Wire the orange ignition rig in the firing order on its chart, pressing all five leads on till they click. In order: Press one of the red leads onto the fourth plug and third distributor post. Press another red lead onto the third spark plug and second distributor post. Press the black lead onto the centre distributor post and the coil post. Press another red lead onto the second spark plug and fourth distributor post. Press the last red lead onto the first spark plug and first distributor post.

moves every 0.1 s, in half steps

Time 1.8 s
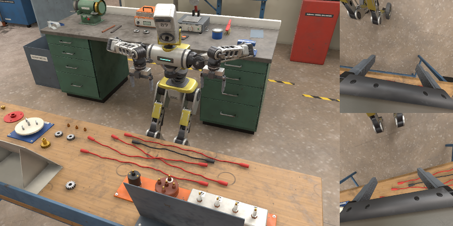C535 R455710611500600500590500457110e412667667 L555710604500600500591500458110e607673650

hold
B500500503
B500500512
B500500525
L503500501 B500500537
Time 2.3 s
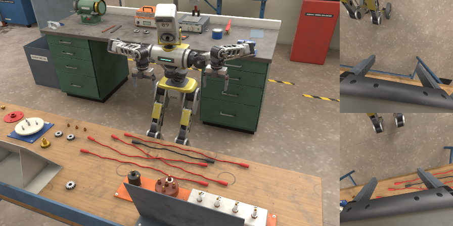C535 R459710609500600500592500461110e413667664 L559710606500600500592500461110e610673654

R502500499 B500500547
R502500499 B500500556
B500500564
R503500501 B500500570
L503500501 B500500574
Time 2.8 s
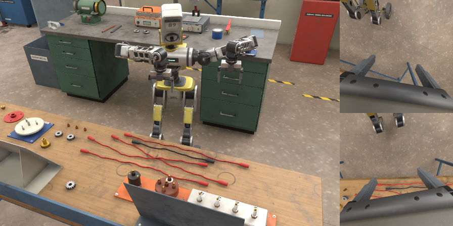C535 R483710603500600501598500482110e427667646 L582710622500600500598500483110e620674680

B500500575
B500500574
B500500571
B500500567
B500500560
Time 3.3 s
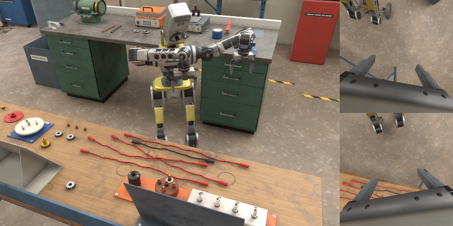C535 R517710603500600501599500513110e448667629 L605710651500600500599500513110e625674715

B500500552
L497500499 B500500542
B500500532
R497500499 L499500498 B500500520
hold
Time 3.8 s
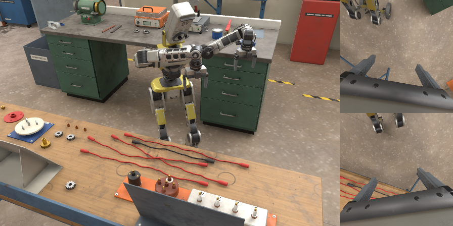C535 R531710607500600500597500525110e461667622 L612710665500600500597500526110e623674734

L499500498 B505500500
B514500499
B525500500
R501502496 B535500501
B543500501
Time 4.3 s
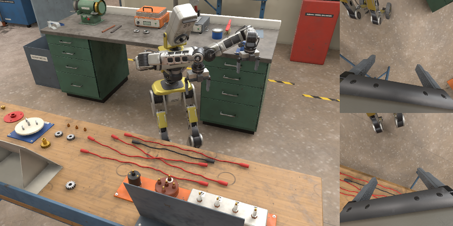C535 R534710594500600500597500525110e464667612 L615710653500600500597500526110e625674724

L499500498 B551500501
B557500500
B561500500
B564500501
B566500501
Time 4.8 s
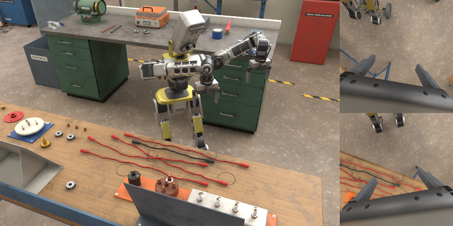C535 R542710562500600500597500526110e472667581 L624710621500600500597500526110e633673693

B566500501
B564500501
B561500500
B557500500
B551500500
